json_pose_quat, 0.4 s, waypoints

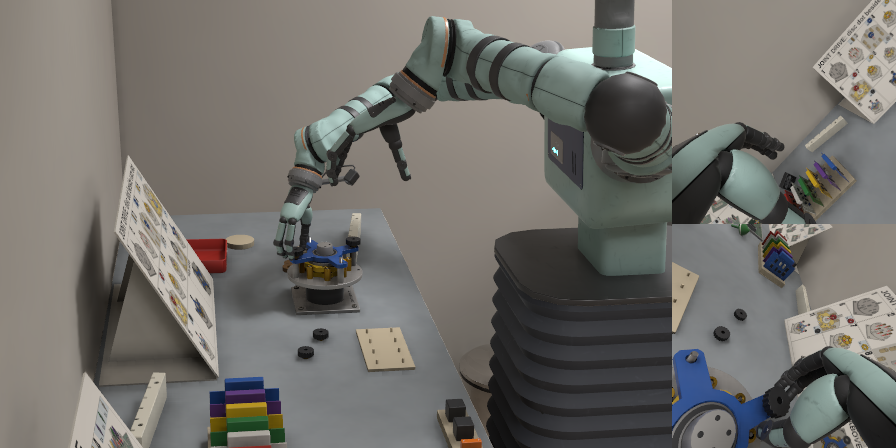R 504 -236 115, -1 -2 -100, 61 79 -2, 32, tips 12 17 105, 18 62 105, 3 61 105. L 437 239 404, 0 0 -100, -100 0 0, 81, tips 13 10 103, 18 -89 104, 3 -90 105. Base. Camera 646 1688 859, -11 -94 -34, -99 11 0
{"right": {"position": [0.504, -0.236, 0.115], "rotation": [0.001, -0.320, -0.947, 0.012], "gripper": 0.032, "thumb": [0.012, 0.017, 0.105], "index": [0.018, 0.062, 0.105], "middle": [0.003, 0.061, 0.105]}, "left": {"position": [0.437, 0.239, 0.404], "rotation": [0.000, -0.708, 0.707, -0.001], "gripper": 0.081, "thumb": [0.013, 0.010, 0.103], "index": [0.018, -0.089, 0.104], "middle": [0.003, -0.090, 0.105]}, "base": [0.000, 0.000, 0.000]}

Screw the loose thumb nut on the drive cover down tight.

{"right": {"position": [0.505, -0.234, 0.117], "rotation": [0.002, 0.112, -0.994, 0.002], "gripper": 0.033, "thumb": [0.012, 0.016, 0.105], "middle": [0.004, 0.062, 0.106]}, "left": {"position": [0.437, 0.239, 0.405]}}
